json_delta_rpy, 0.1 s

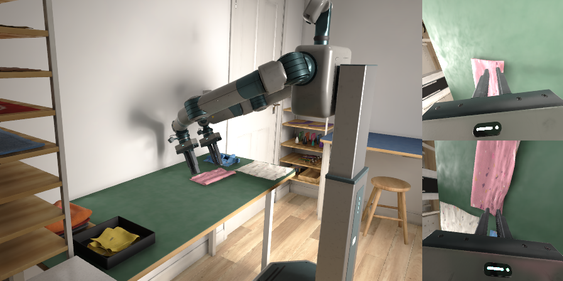R 585 2 824, -47 4 -88, 88 2 -47, 19. L 588 204 824, -46 3 -89, 89 2 -46, 20. Base. Camera -464 1469 1396, 58 -78 -24, -80 -61 2

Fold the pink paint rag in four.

{"right": {"position": {"x": -1.4, "y": 0.6, "z": -0.1}, "rotation": {"roll": 0.2, "pitch": -3.0, "yaw": 0.0}, "grip": 0.12}, "left": {"position": {"x": -1.1, "y": 0.5, "z": 0.0}, "rotation": {"roll": -0.1, "pitch": -2.5, "yaw": 0.0}, "grip": 0.11}}
